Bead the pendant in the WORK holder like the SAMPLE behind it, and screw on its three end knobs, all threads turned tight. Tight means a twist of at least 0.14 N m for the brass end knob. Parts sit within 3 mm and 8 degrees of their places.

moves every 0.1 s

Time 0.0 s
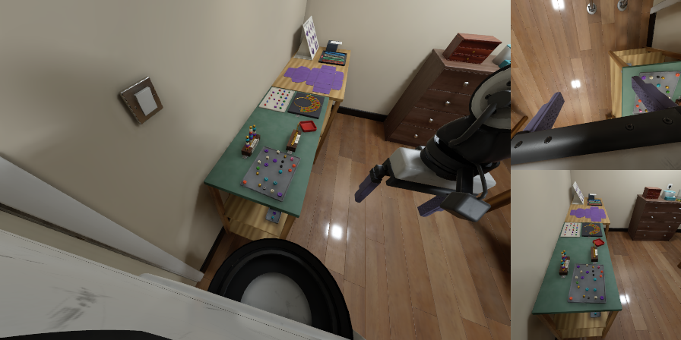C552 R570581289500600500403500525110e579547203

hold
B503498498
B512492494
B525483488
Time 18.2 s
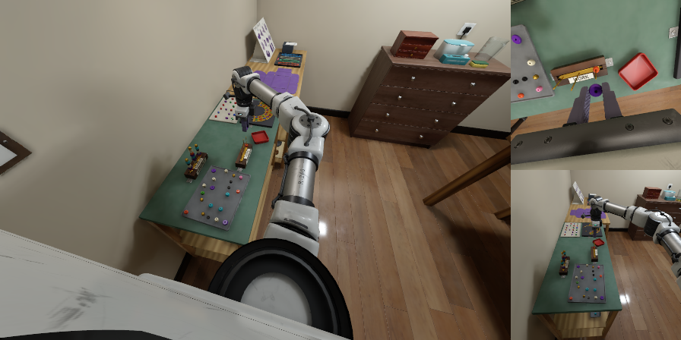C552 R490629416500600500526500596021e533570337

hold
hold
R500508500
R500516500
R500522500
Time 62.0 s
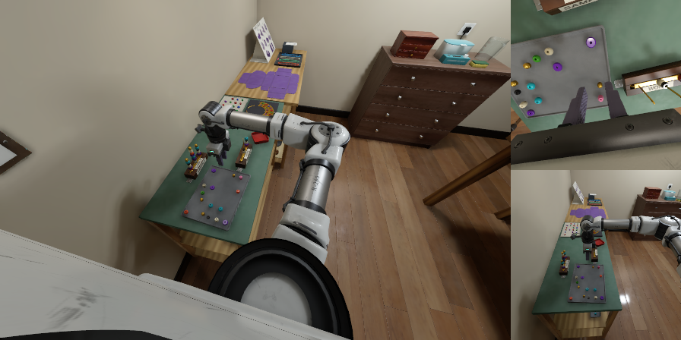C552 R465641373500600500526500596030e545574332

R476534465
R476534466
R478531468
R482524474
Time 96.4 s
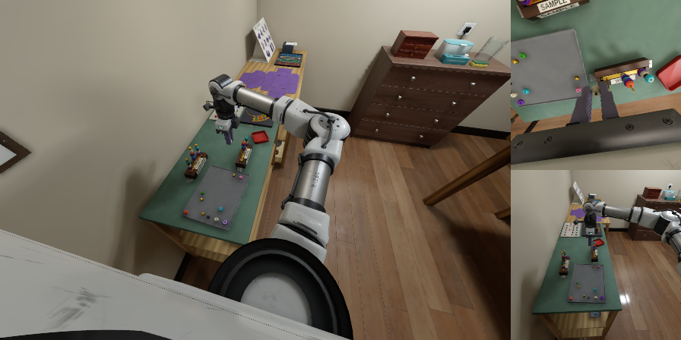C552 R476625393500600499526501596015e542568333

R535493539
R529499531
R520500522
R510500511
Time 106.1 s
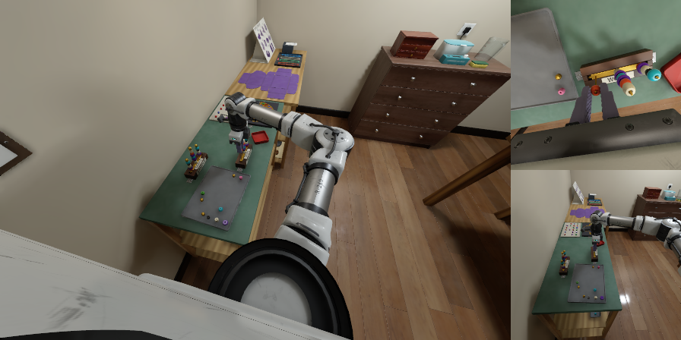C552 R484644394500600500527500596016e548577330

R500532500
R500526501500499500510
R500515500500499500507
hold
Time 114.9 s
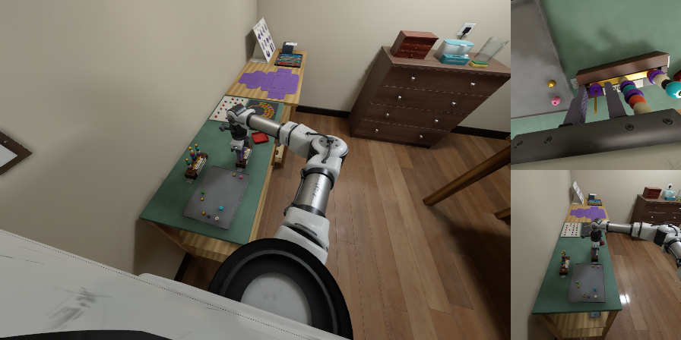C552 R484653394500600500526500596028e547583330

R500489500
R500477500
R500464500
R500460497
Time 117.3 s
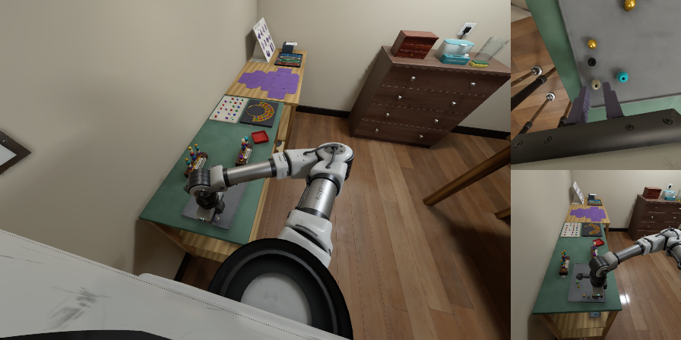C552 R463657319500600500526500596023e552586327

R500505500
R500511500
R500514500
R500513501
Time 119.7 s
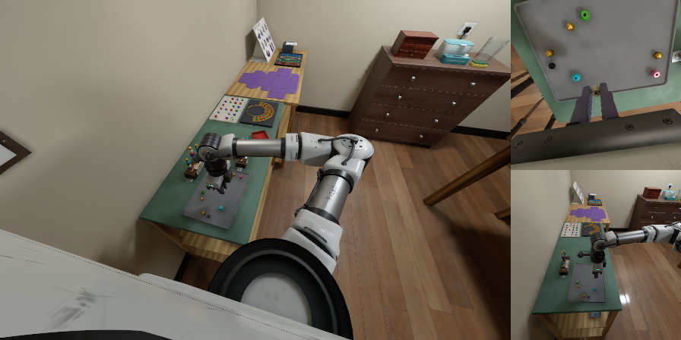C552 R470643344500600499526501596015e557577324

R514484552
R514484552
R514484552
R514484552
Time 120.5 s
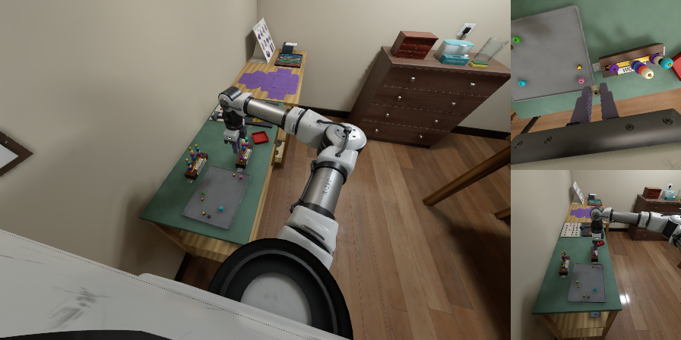C552 R482633384500600499527501596015e550573326

R507498528
R504500515
hold
hold
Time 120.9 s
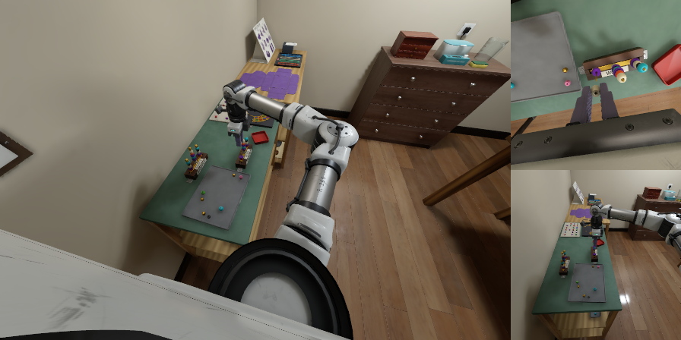C552 R484633391500600500527500596015e547573328

hold
R500508500
R500516500e499512501
R500519500
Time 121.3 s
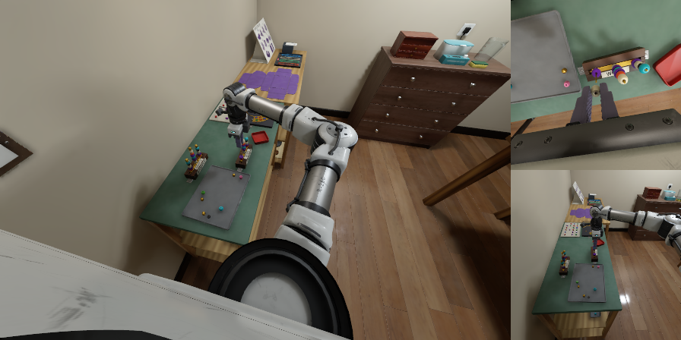C552 R484635391500600500527500596015e547574328

R500516500
R500512500
R500513500
R500518500
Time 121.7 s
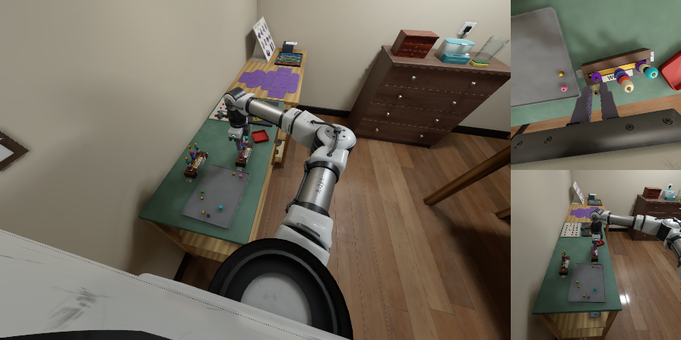C552 R484638394500600500526500596015e548575330

R500523501
R500525500
R500522500500500500510
R500513500500500500507
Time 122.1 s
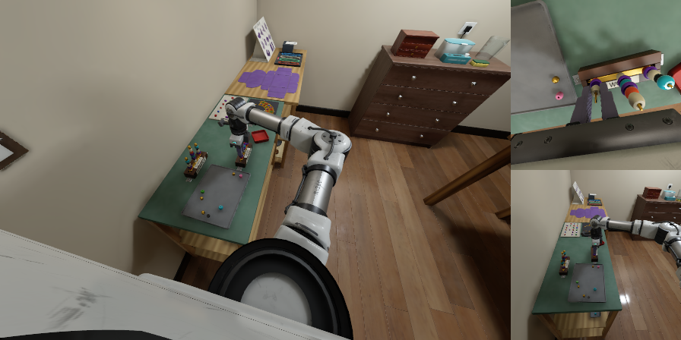C552 R484648394500600500526500596015e547579331

hold
hold
hold
hold
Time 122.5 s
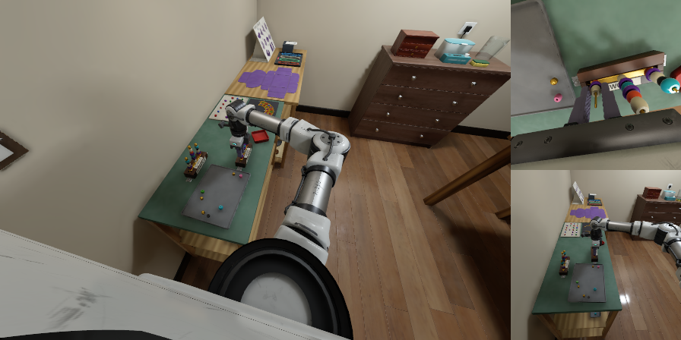C552 R484649394500600500526500596019e547580331

hold
hold
R500490500
R500478500
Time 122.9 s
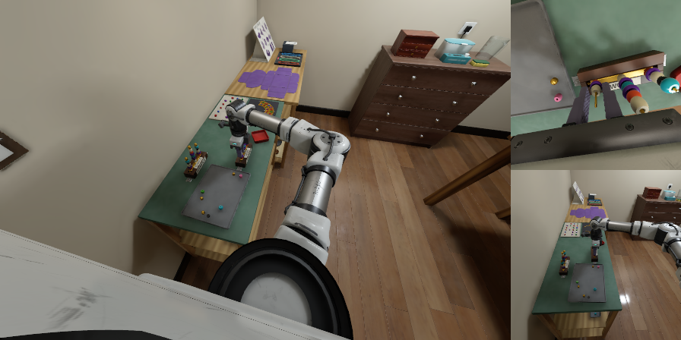C552 R484648393500600499526500596022e547579331

R500467499
R498464496
R494473485
R489485473
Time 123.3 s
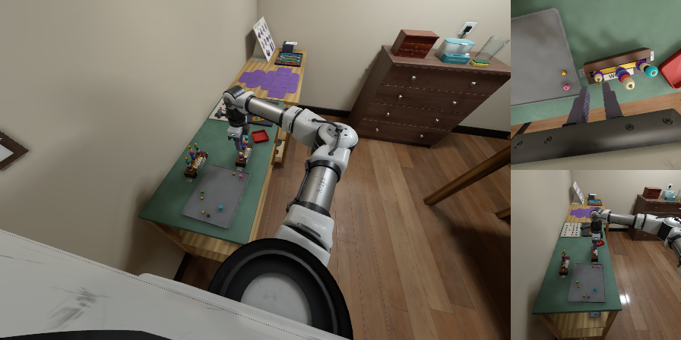C552 R483635391500600500526500596022e549572330

R484499461500501500500
R481508454
R480516451
R480518451499501500500
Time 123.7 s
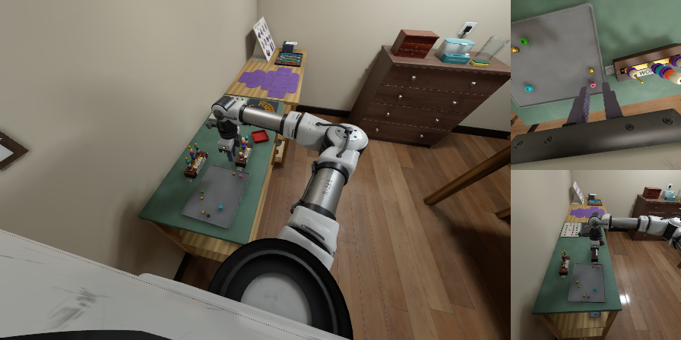C552 R476637373500600500527500596022e553572327

R480519451
R480519451e499512501
R480519451500501500500
R480519452
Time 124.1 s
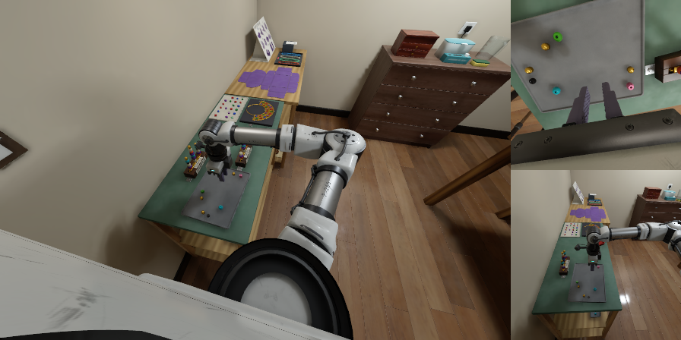C552 R467642349500600500529500596022e552574323

R480518452
R480518452499501500500
R480518453e484515508
R481517456e483517508
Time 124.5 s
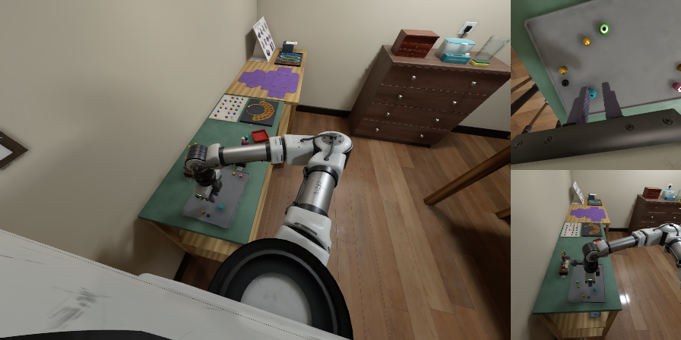C552 R458649330501600500531500595022e547578326

R485514464
R490510475
R495505487
hold
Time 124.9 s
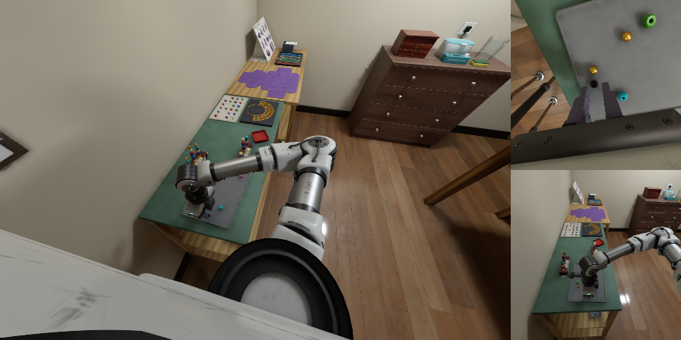C552 R454656323500600500530500595022e542585333

hold
R500500500
R500501500
R500506500
R500511500
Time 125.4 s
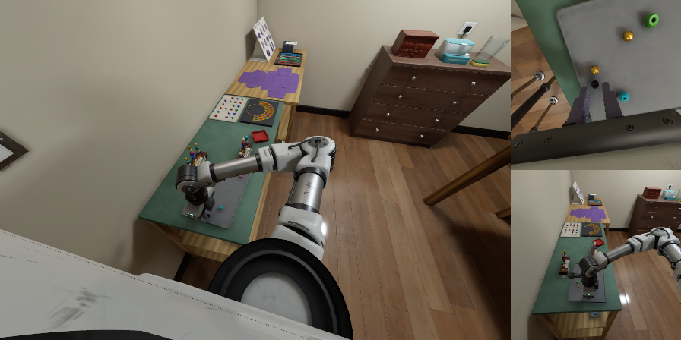C552 R454657322500600500530500595022e542585332

R499513500
R499512501
R500508500
hold
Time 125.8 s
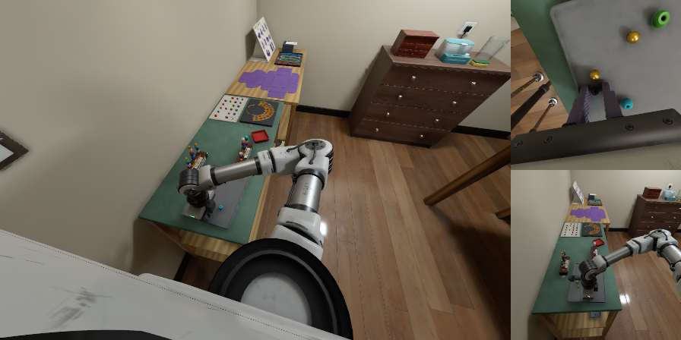C552 R454662322500600500530500595022e542588332

hold
R500500500500500500488
hold
hold
hold
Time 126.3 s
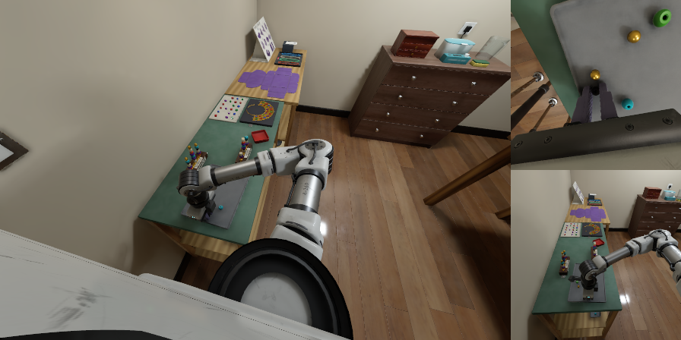C552 R454662322500600500530500595013e542588332

hold
hold
R500500500500500500497
R500500500500500500497
R500500500500500500497
R500500500500500500497
R500500500500500500497
R500500500500500500505
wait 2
R500489501
R501478502
R505469511
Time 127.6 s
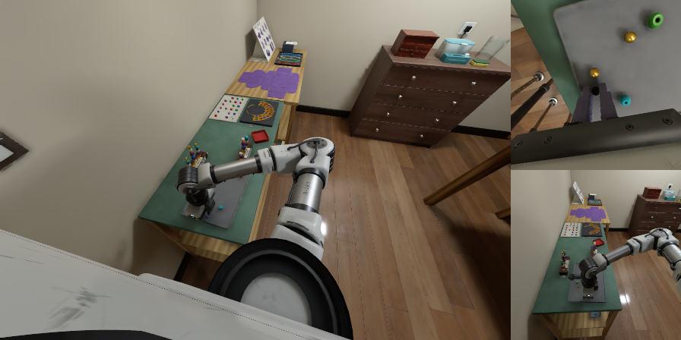C552 R454658322500600500530500595013e542585332

R510468522
R515472536500500500500
R518479545500499500500
R520483549
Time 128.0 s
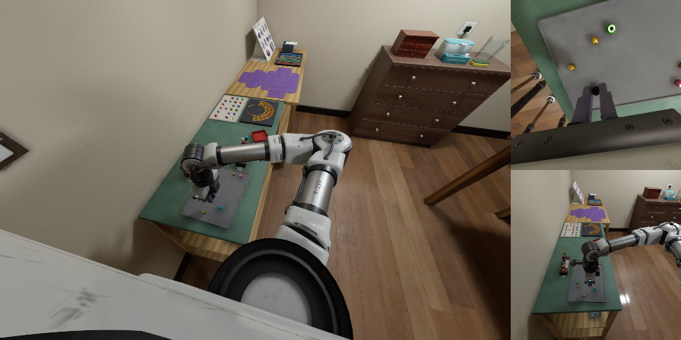C552 R459646336500600500529500596013e549578330

R521484550e515492492
R520483549e510495495
R520484549500499500500
R520484550
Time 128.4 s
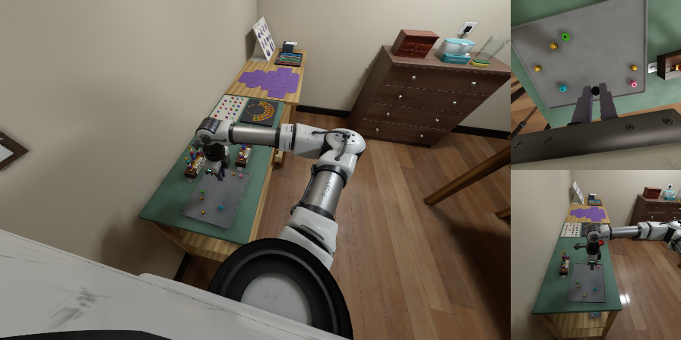C552 R467640353500600499529501596013e553575327

R521484550501499500500
R520483550501499500500
R520484549
R520487549500499500500
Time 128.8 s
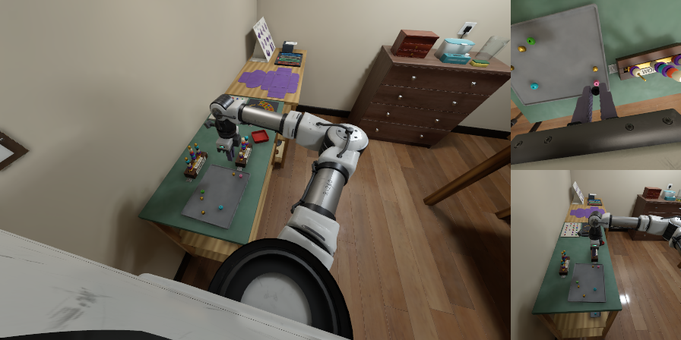C552 R476634374500600499527501596013e552572328

R519490547501499500500
R515494538
R511497526
R506500513
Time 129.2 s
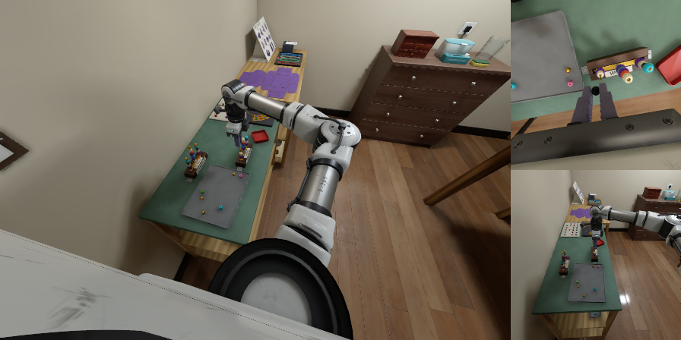C552 R484630392500600500526500596013e548570330

hold
R500500501
R500500500
R500501500
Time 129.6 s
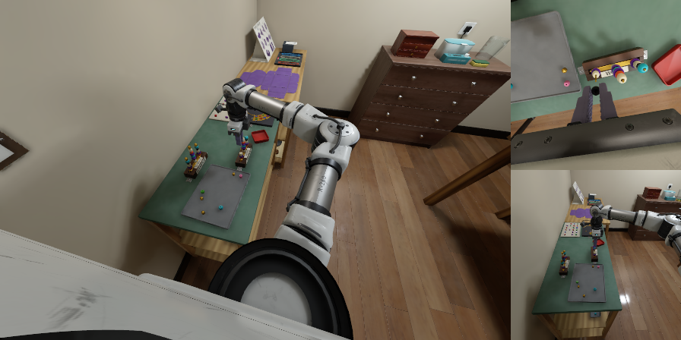C552 R484630394500600500526500596013e548570330

R500509500
R500517500
R500519500
R500517500
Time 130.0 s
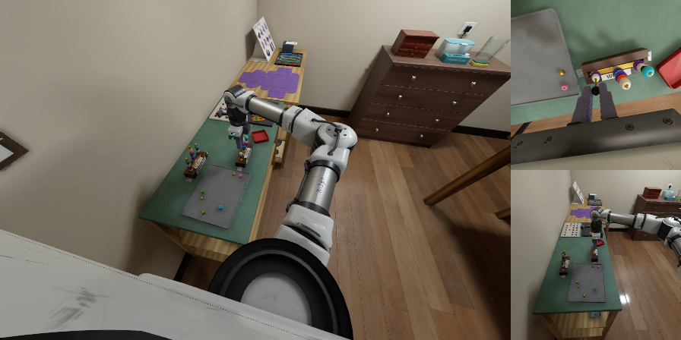C552 R484636394500600500526500596013e548573330

R500515500
R500515500
R500517501
R500519500500500500510
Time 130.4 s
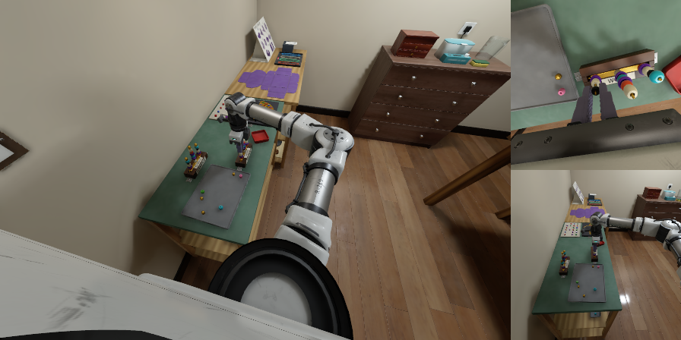C552 R484643394500600500526500596013e548576330

R500514500500500500507
hold
hold
hold
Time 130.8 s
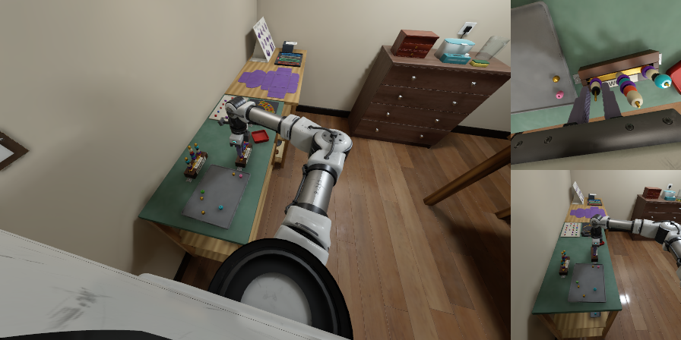C552 R484646394500600500526500596020e547578331

hold
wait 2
R500490500
R500480499
R499472497
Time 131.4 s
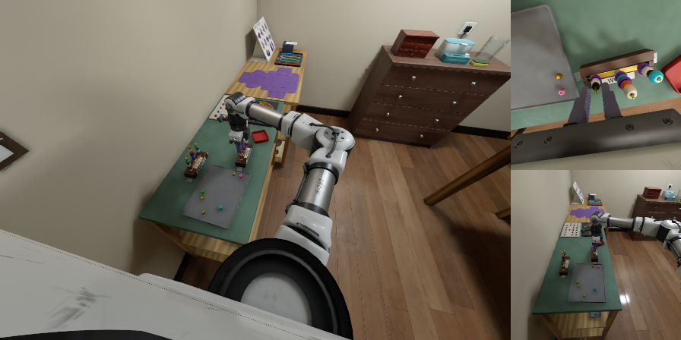C552 R484640393500600500526500596020e548576330

R498472492
R494481479
R490493465e512499493
R487506456
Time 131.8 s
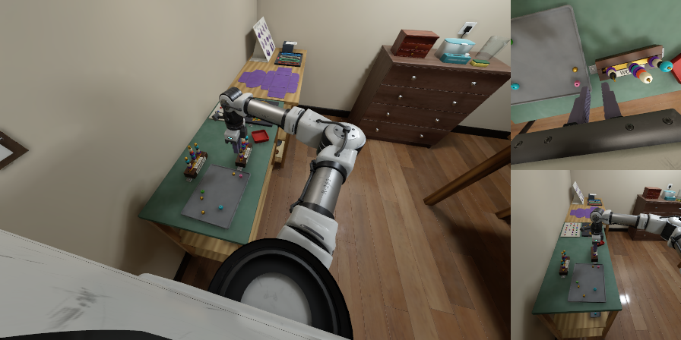C552 R481634383500600500526500596020e551572328

R487514452499500500507
R486518451
R486520451
R486521452500500500500
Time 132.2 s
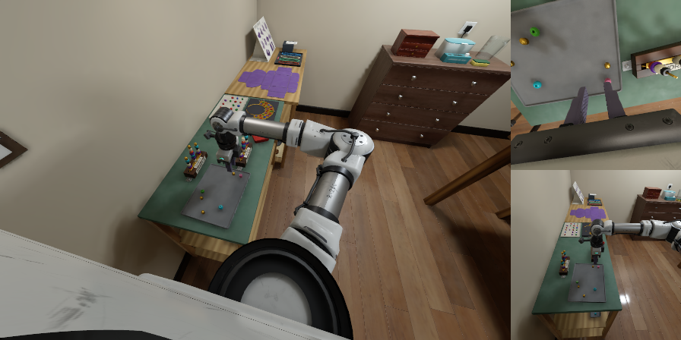C552 R475639359500600500527500596027e555572321

R487522452
R486521453
R487521453e499514500
R487520453e497516501
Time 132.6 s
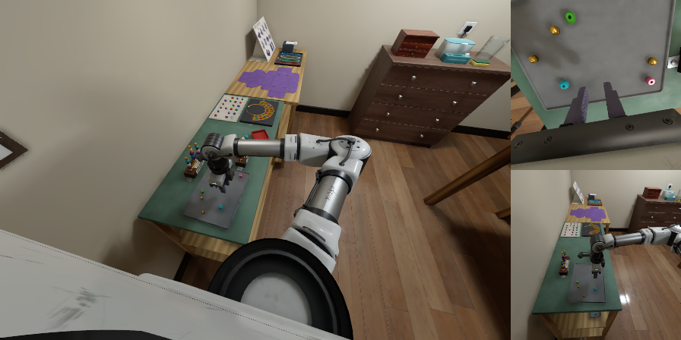C552 R469647340500600500527500596027e556576320

R488519456
R490515465
R492510476
R496505488
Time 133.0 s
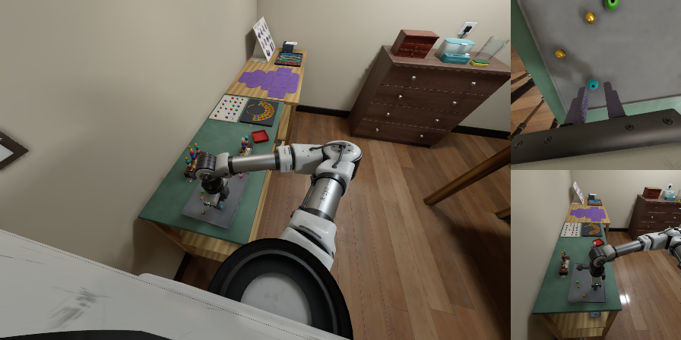C552 R465655331500600500526500597027e555583326

R499502495
hold
hold
R500505501
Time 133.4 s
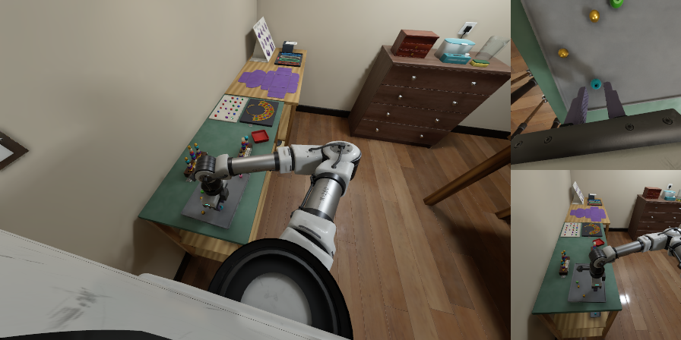C552 R465656330500600500526500597027e554584326

R500511501
R499514501
R499513500
R500508500
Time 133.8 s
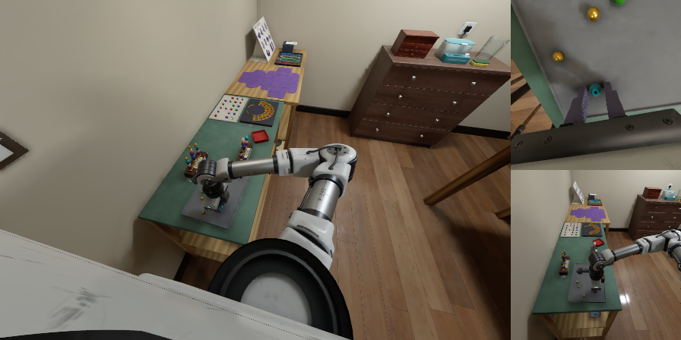C552 R465661330500600500526500597027e554586326

hold
hold
R500500500500500500487
hold
hold
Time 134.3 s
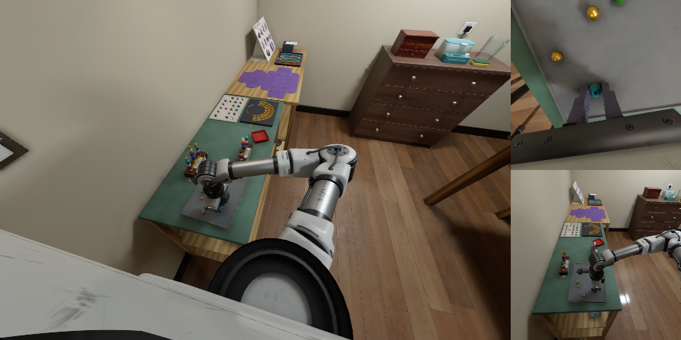C552 R465661330500600500526500597018e554586326

hold
hold
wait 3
R500489500
R500478502
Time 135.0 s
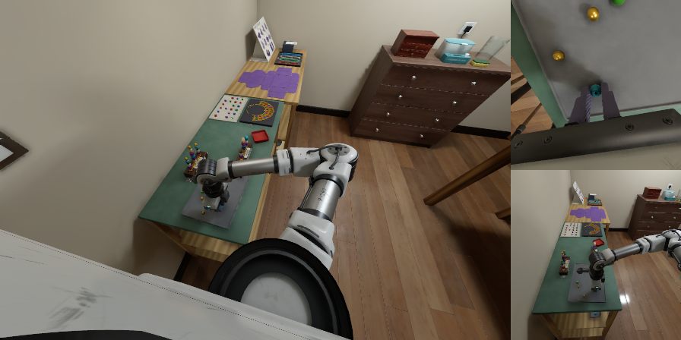C552 R465658330500600500526500597018e554586326

R503468512
R507466524
R511469537
R513476546e507490496
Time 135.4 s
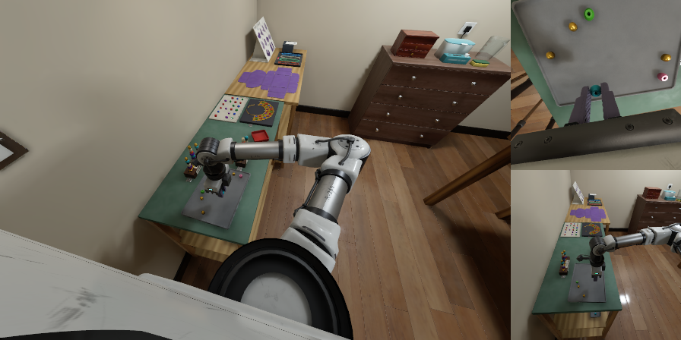C552 R468647339500600500526500597018e556578325

R514480550
R514481551
R515481551
R515481551
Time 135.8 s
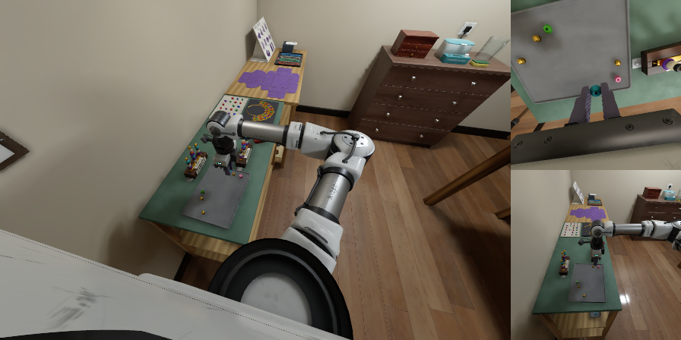C552 R475638363500600499526501596018e556575325

R515481551
R514481551
R514484550
R514487549
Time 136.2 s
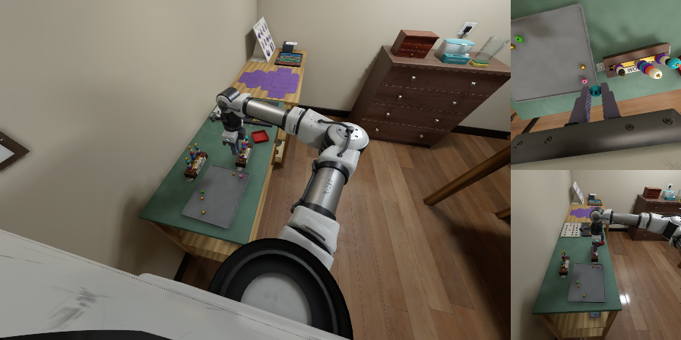C552 R481631384500600499526501596018e552571328

R511492540
R508497528
R504500514
hold
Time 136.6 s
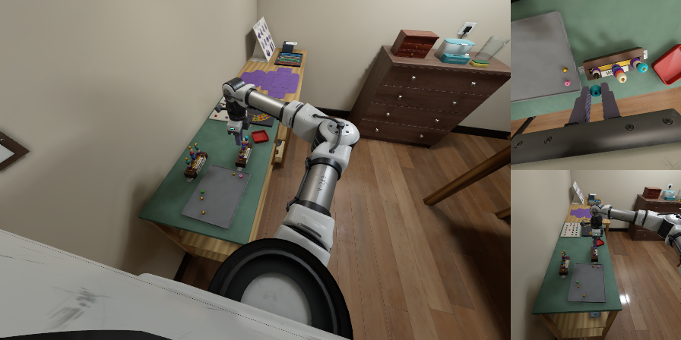C552 R484630394500600500526500597018e548570330

hold
hold
R500508500
R501516500
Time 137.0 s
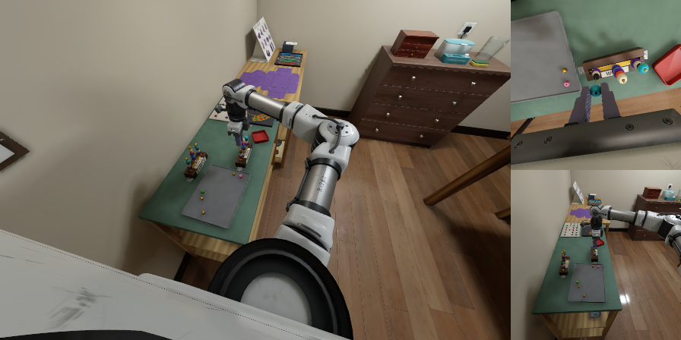C552 R484632394500600500526500596018e548571330

R501519500
R500516501
R500513500
R500512500
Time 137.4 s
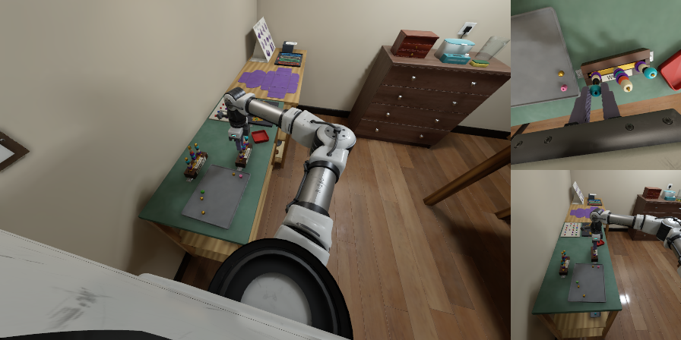C552 R484638394500600500526500596018e548574330

R500513500
R500515500500500500510
R500511500500500500507
hold
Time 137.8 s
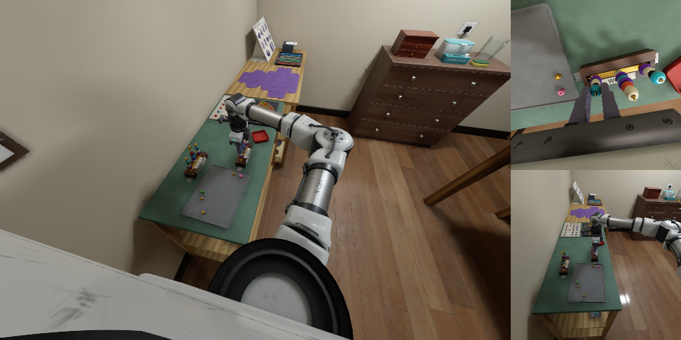C552 R484643394500600500526500596018e548577330

hold
hold
hold
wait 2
R500491500500499500500
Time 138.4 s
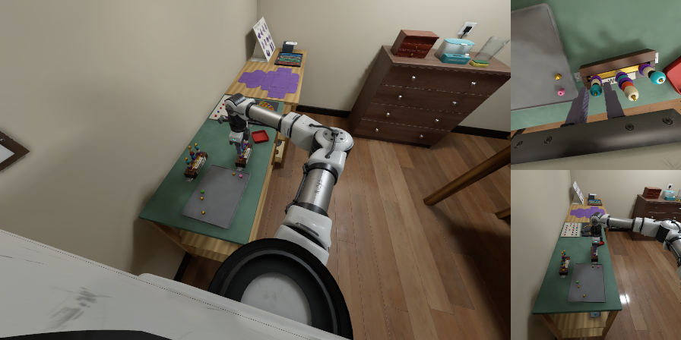C552 R484643394500600500526500597025e548577331

R499481499500497500500
R498477494500490500500
R495480488500482500500e505495497
R491490479500476500500e507500496
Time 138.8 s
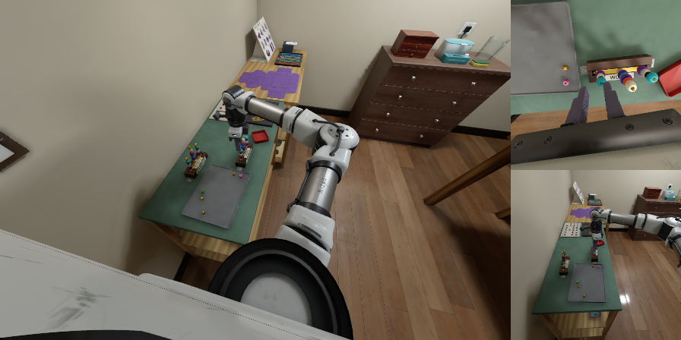C552 R483634390500600500509500600025e549573330

R488503471500473500497e509504495
R488521470500469500500e508509496
R489535473499466500500
R490543476499465500500
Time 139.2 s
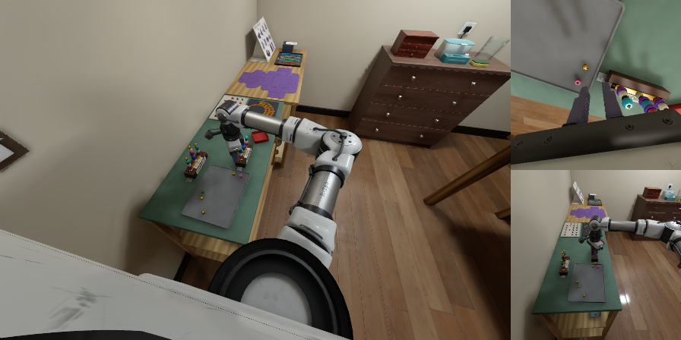C552 R478644379500600500464500593022e551577328

R492540480500467500500
R494532485500476500500
R496523490500486500500
R498512495
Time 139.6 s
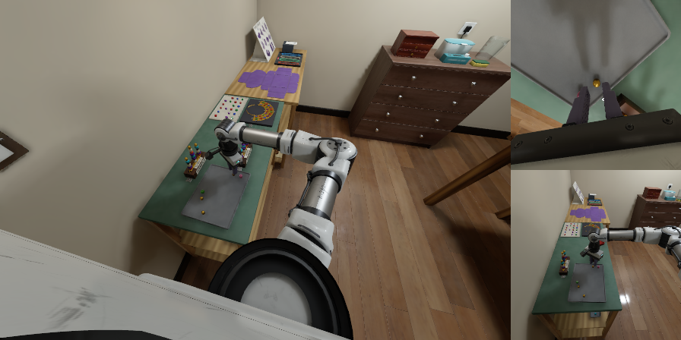C552 R475656373500600500437500578022e552583328

hold
R500500500
hold
R500501500
R500506502
R500511503
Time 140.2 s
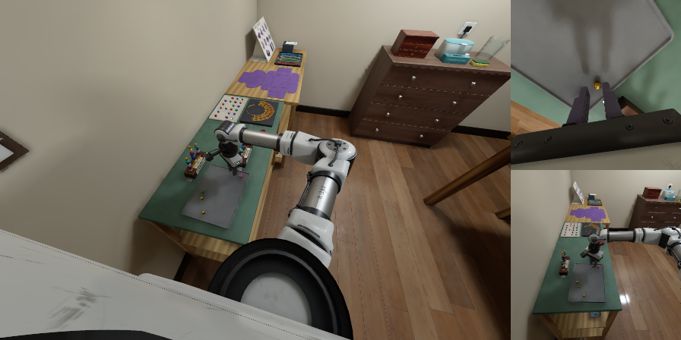C552 R475657373500600500438500578022e552584328

R500514502
R500513501
R500508500
hold
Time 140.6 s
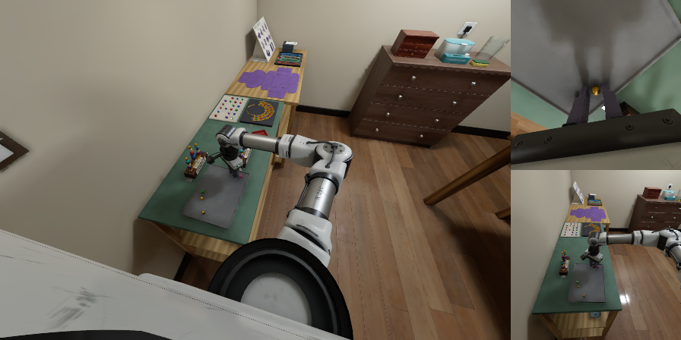C552 R475662373500600500438500578022e551586328

hold
R500500500500500500488
hold
hold
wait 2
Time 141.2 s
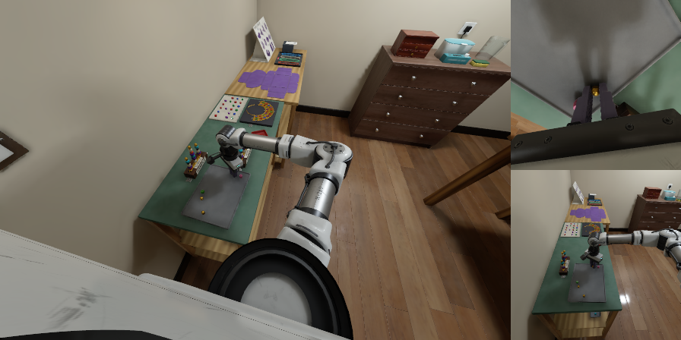C552 R475662373500600500438500578013e551586328

hold
hold
R500500500500500500497
R500500500500500500497
R500500500500500500497
R500500500500500500497
R500500500500500500497
R500500500500500500505
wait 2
R500489500
R500476501500499500500
R502461506500493500500
